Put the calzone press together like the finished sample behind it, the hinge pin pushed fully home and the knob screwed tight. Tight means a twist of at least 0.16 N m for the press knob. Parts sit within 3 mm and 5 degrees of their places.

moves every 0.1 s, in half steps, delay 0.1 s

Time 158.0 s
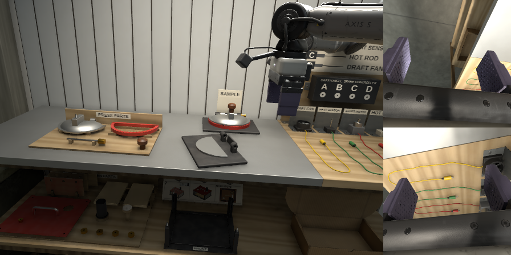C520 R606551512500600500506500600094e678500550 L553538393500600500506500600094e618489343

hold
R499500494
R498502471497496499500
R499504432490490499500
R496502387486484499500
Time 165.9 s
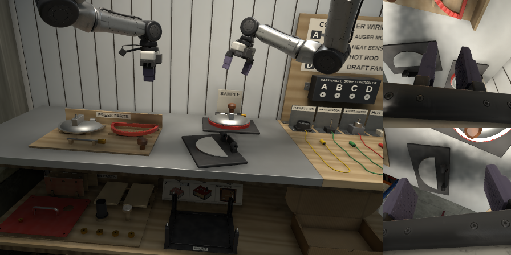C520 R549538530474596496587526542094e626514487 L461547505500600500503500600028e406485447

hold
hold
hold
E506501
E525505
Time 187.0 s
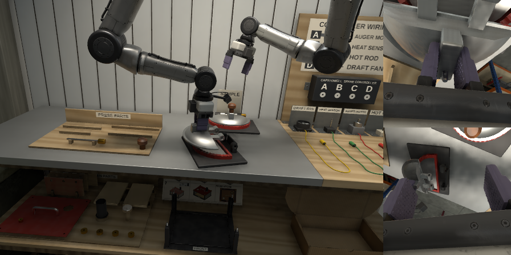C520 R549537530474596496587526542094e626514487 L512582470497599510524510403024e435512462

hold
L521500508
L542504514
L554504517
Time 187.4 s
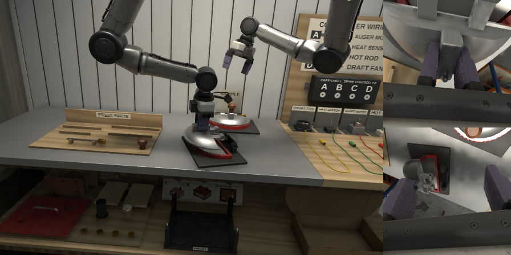C520 R549538530474596496587526542094e626514487 L516582472497599510524510404024e439514463

L547504514
L527508510
L512510504
L501506496
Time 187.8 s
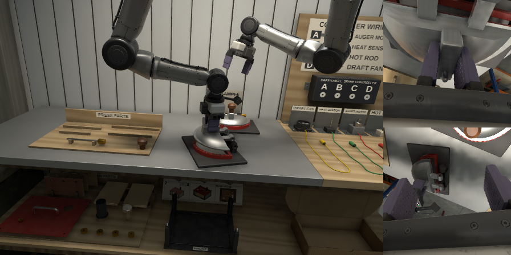C520 R549537530474596496587526542094e626514487 L522584474497599510524510403024e445516464

L502502491
L500504493
L501506498
L500508500498500499500
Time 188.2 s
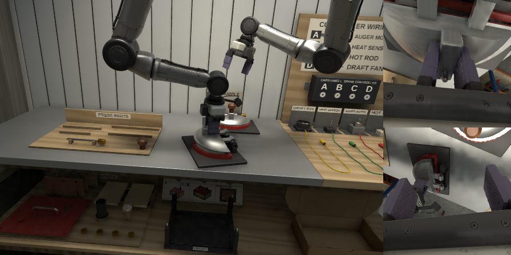C520 R549537530474596496587526542094e626514487 L523586473497599510524510404024e445517463

L500508500496502499500
L499510502491502498500e499498514
R500500500 L499510504490500497500
L502510504490500497500
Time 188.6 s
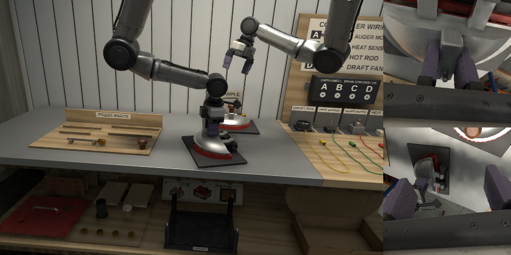C520 R549538530474596496587526542094e626514487 L523588473498600506524506403024e446517464

L504508505490500497500
L502506504
L500504503
hold
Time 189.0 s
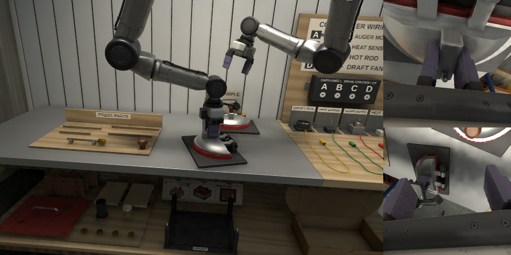C520 R549537530474596496587526542094e626514487 L523590474500600500524500403024e446517466

hold
hold
L500502500500500500512
hold
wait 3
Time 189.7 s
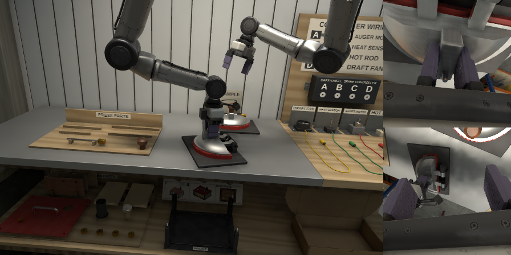C520 R549538530474596496587526542094e626514487 L523590474500600500524500403024e446517466

hold
hold
hold
L498468499
L491436498500494500504
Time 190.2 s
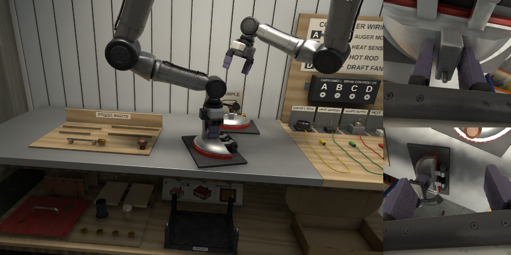C520 R549537530474596496587526542094e626514487 L523590474500600500524500403036e446517466

L463422500500468500500
L430434498499440502500
L402464495499420502500
L392496495500410500500e417450437
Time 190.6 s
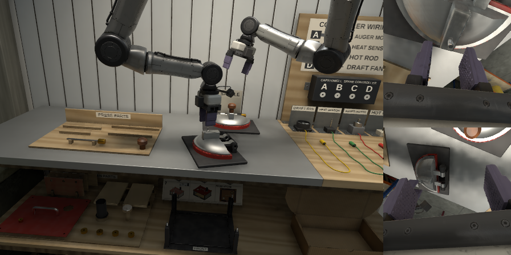C520 R549537530474596496587526542094e626514487 L516577474500600500544500410040e437513462

L388512494500404500500e422444438
L386514496502404501500e429442441
L388514497502406501500
L389514496500406500500
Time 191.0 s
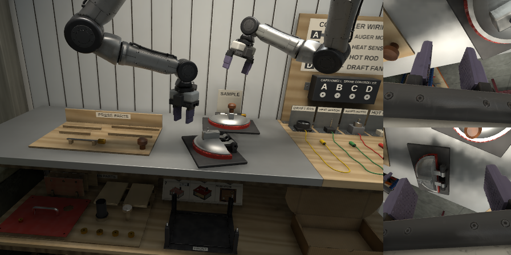C520 R549537530474596496587526542094e626514487 L490578473500600500594500465040e418499447

L389514496500406500500
L389514496500406500500
L389514496500406500500
L389514496502406501500
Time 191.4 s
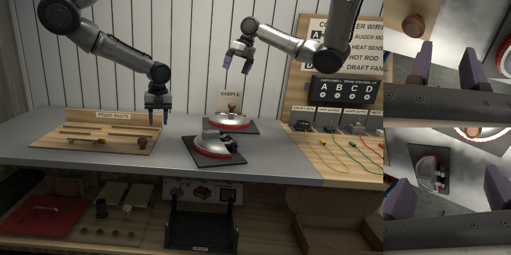C520 R549537530474596496587526542094e626514487 L470580473500600500597500523040e410489440

L389514496502406501500e470448480
L391514497500406500500
L390514498500406500500
L396514496500410500500
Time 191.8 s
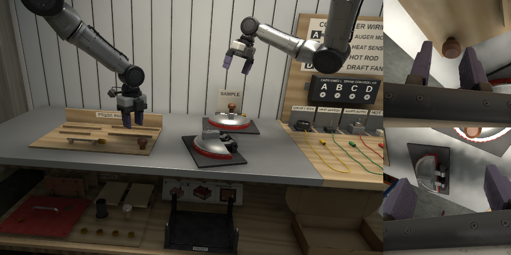C520 R549537530474596496587526541094e626514487 L447583472500600500561500579040e404478435

L415510494500426500500
L435506497502446501500
L466504500502470501500
L488502499499490502500
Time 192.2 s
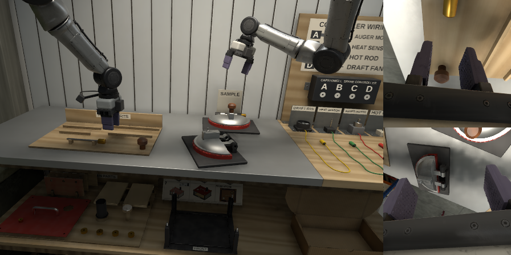C520 R549537530474596496587526542094e626514487 L429585472500600500511500599040e401473432

hold
hold
hold
hold
L489522502
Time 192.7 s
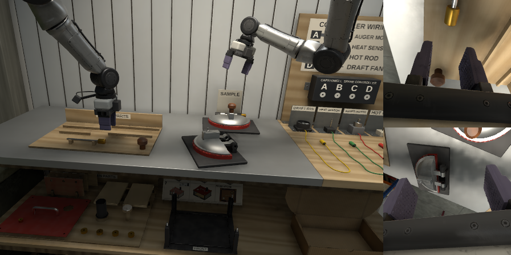C520 R549537530474596496587526542094e626514487 L427586471500600500507500600040e401473432

L479544502501502498500
L478558503
L480560503500502500500
L489554502
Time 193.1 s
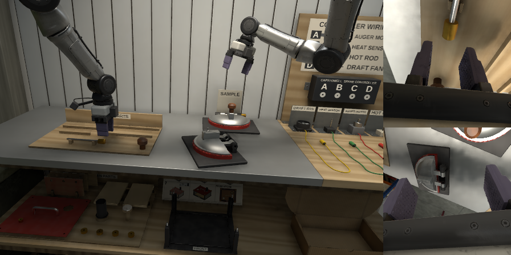C520 R549537530474596496587526542094e626514487 L424595472500600500508500600040e405481433

L497544500
L500524500
L500508500
hold
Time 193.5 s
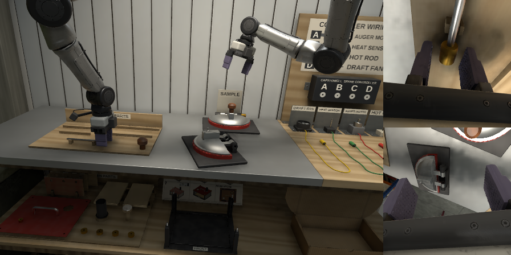C520 R549537530474596496587526542094e626514487 L423602472500600500508500600040e408486433

L498498499500500500460
L500500500
hold
hold
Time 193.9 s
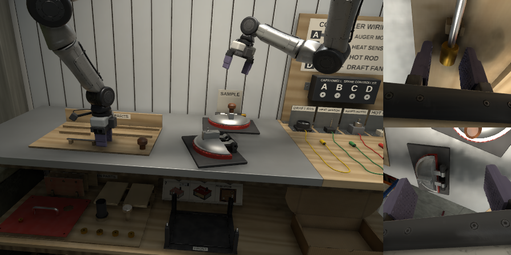C520 R549537530474596496587526542094e626514487 L423602472500600500508500600036e408486433

hold
hold
hold
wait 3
L503468500e482472501
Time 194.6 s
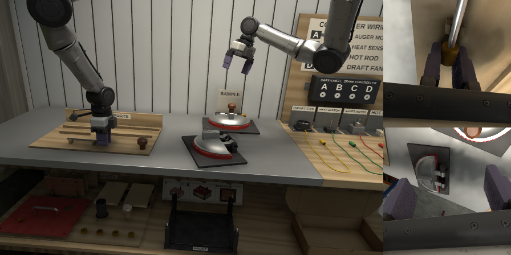C520 R549537530474596496587526542094e626514487 L423602472500600500508500600019e408486433

L512438497500504500500e468448499
L541430485500512500500e473450490
L580444472500522500500e489472482
L610466462500528500500e507502473
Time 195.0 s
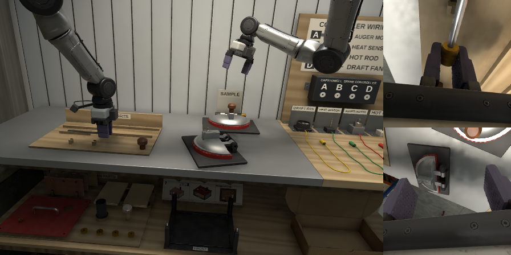C520 R549537530474596496587526542094e626514487 L426592471500600500512500599019e404478432

L620480459500532500500e521524468
L624488457500534500500e532540466
L624488457500534500500e538544466
L624488457500532500500e544548468
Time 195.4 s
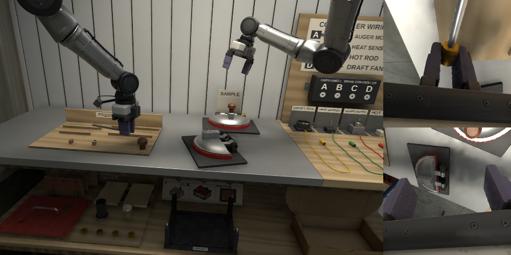C520 R549538530474596496587526542094e626514487 L453587461500600500537500593019e409484424

L625488458500532500500e550552469
L625488458500534500500e556554471
L625488458498534499500e562556473
L624488457498532499500e567556477
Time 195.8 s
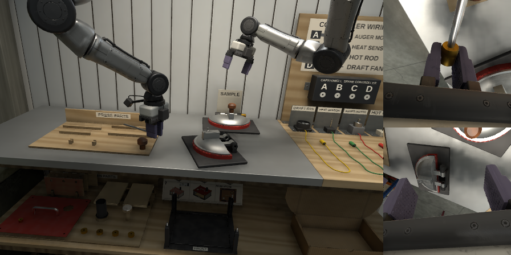C520 R549537530474596496587526542094e626514487 L479584452500600500558500582019e421495418

L624488457500532500500e571556478
L622488458500534500500
L624488457500534500500
L622488458500532500500
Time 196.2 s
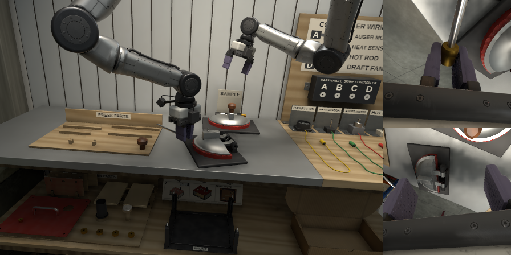C520 R549538530474596496587526542094e626514487 L501582444500600500574500568019e432503415

L624488457500532500500e592544490
L622488458500534500500e591542497
L622488458500534500500e596538498
L624500457498532499500e602534500
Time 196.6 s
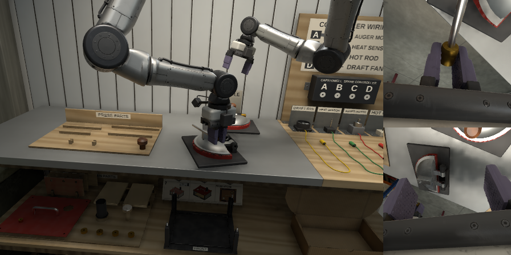C520 R549537530474596496587526542094e626514487 L527580435500600500588500548019e451513412

L617518459498530499500
L592554469500526500500
L567584477500518500500
L534588488500510500500
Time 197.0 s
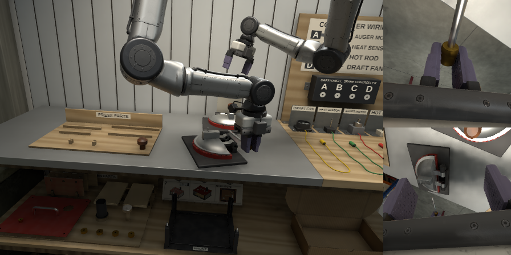C520 R549537530474596496587526542094e626514487 L550584427500600500596500528019e472519413

L511570495e526510522
L496540499500500497500
hold
hold
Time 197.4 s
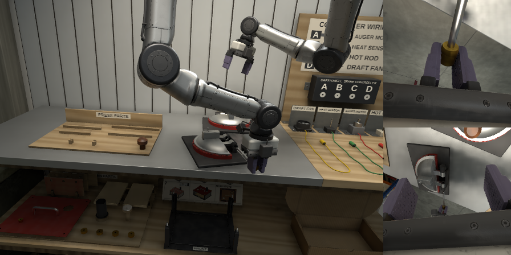C520 R549537530474596496587526542094e626514487 L554599425500600500597500524019e479521416

hold
hold
L497500510
L493500522
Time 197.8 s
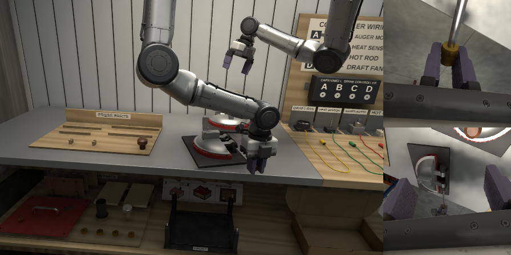C520 R549537530474596496587526542094e626514487 L554599425501600500597500524019e479521416

L492500531502500501500
L490500535
L488500543
L485500558
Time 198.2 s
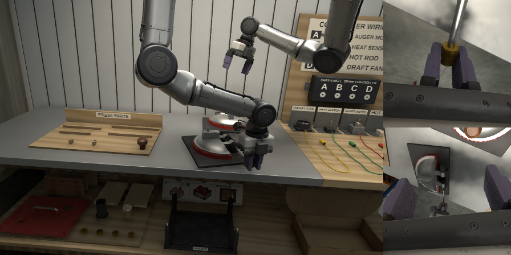C520 R549538530474596496587526542094e626514487 L552599433500600500597500524019e477522420

L484500565
L484500565e488510541
L483500567
L483500567
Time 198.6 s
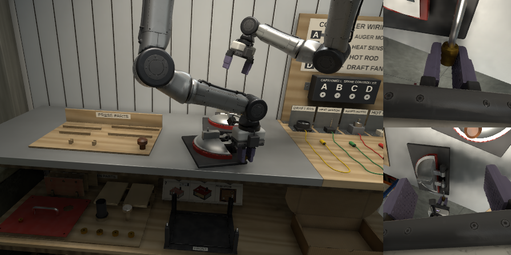C520 R549537530474596496587526542094e626514487 L549599447500600500597500524019e475524427

L485500558
L489500549
L490500537
L494502528
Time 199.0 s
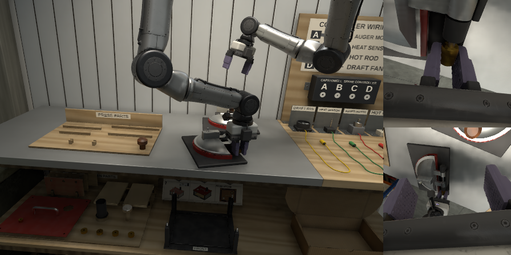C520 R549538530474596496587526542094e626514487 L546599456500600500597500524019e474525431

hold
hold
hold
R499496502 L500500503
hold
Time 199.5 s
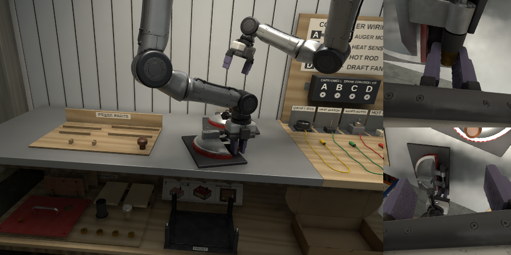C520 R549538530474596496587526541094e626514487 L546599458500600500597500524019e473525433

hold
R502500501
R502498501 L500500500500500500500
hold
hold
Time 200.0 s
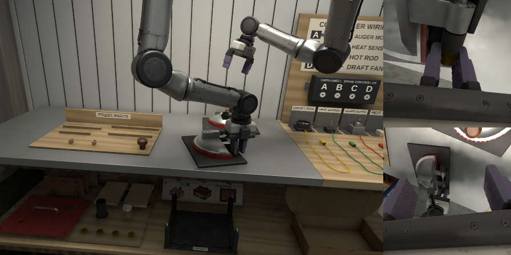C520 R549537530474596496587526542094e626514487 L546599458500600500597500524019e473525433

hold
L500500500500500500511
hold
hold
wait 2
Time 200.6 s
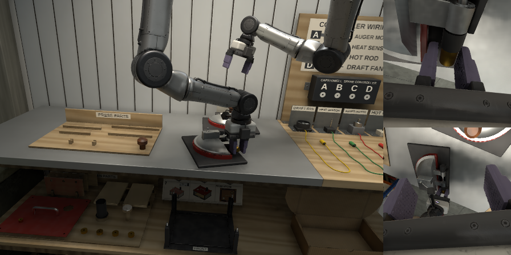C520 R549537530474596496587526542094e626514487 L546599458500600500597500524030e473525433

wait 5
L500498500
L500496500
hold
hold
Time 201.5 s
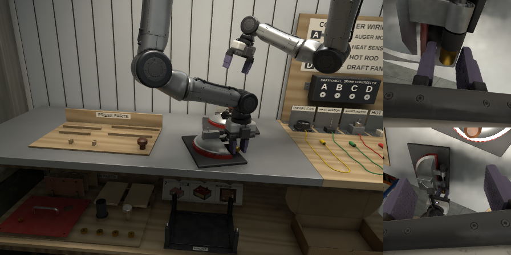C520 R549537530474596496587526542094e626514487 L546598458500600500597500524030e473525433

L500494500
L499470502
L496438505500498500530
L481408506500492500500
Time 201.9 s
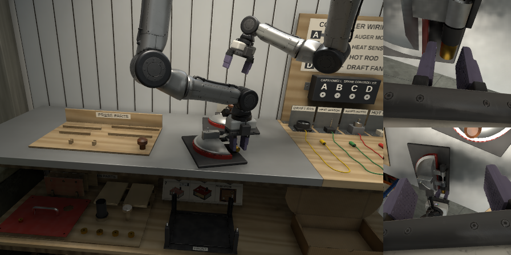C520 R549537530474596496587526542094e626514487 L546594458500600500597500524030e472525432

L456396505500482500500e453486476
L420418508500464500500e430478466
L389452513499448502500e416468458
L372488515500442503500e410458457
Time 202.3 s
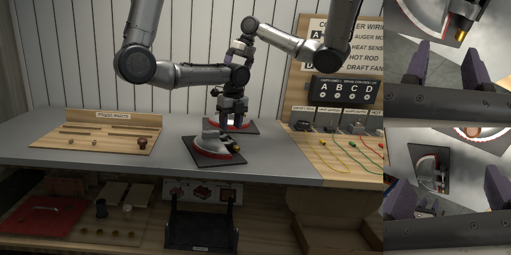C520 R549537530474596496587526542094e626514487 L534576460501600500591499542050e463522427

L368510517502440501500e412452458
L367522516502440501500e418450460
L366522513500438500500e424448464
L368522515500438500500e431448469
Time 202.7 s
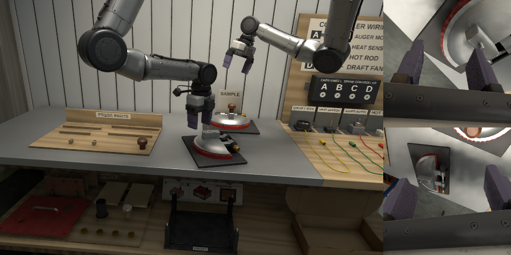C520 R549537530474596496587526542094e626514487 L504578464500600500561500580060e441510417

L369522516500440500500e440448473
L371522517502442501500e448452477
L375520515502444501500e454456481
L397516511500454500500e467466488
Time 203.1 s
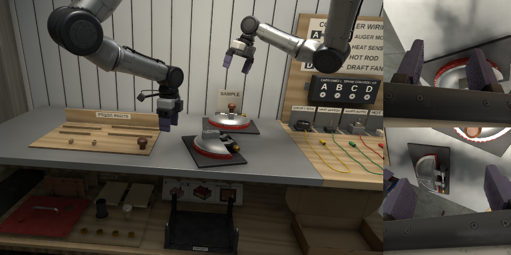C520 R549537530474596496587526542094e626514487 L480582467500600500527500596060e432502413

L424512509500464500500e479476492
L462506504
L487502501500494503500
hold
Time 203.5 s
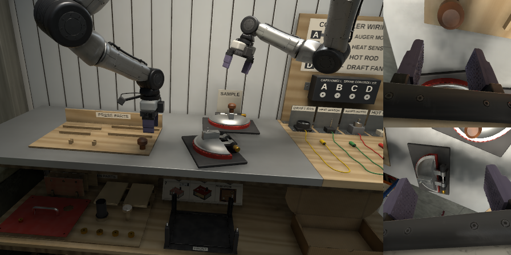C520 R549537530474596496587526542094e626514487 L467584469500600500506500600060e426496411

L500502500500500500500
L500500500
L500500500
hold
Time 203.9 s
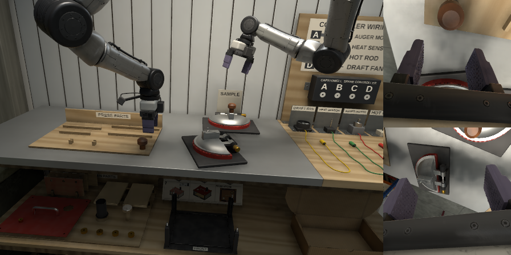C520 R549537530474596496587526542094e626514487 L467584469500600500506500600060e426496411

hold
L500502500
L503504500
hold
L500500500
